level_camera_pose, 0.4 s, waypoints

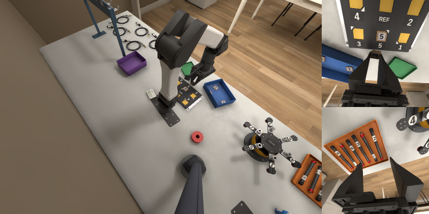R 628 506 -5, 3 100 4, -51 -2 86, 75. L 180 575 450, -1 100 0, -57 0 82, 24. Camera 625, 0 89 46, 100 0 0
R657626249503600504449498586075 L545644362499600500443500582024

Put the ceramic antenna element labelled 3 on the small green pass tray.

L545644383500600500465500594021
